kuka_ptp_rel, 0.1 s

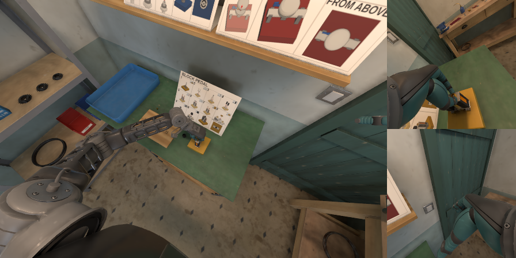R joints 113 61 -84 121 -115 98 -55, 539 -258 612, 49 29 -82, 50 -87 0, 96, tips 15 -12 123, 21 106 124, 4 106 125, -13 107 122. L joints 21 42 -39 103 68 -62 -40, 464 150 140, 1 0 -100, -31 95 0, 0, tips 15 -35 123, 16 -58 124, 6 -44 70, -10 -41 61. Torso joints 523. Base. Head 31 64. Camera 213 32 846, 38 22 -90, 51 -86 0

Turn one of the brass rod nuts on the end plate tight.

L: PTP_REL {A1 3.95, A2 -1.98, A3 -2.25, A4 -4.69, A5 4.45, A6 -6.44, A7 -11.99}
L: GRIP(0.0)
L: SET_middle({middle_x 0.0, middle_y -0.2, middle_z -1.8})
L: SET_ring({ring_x 0.0, ring_y -0.5, ring_z -1.3})
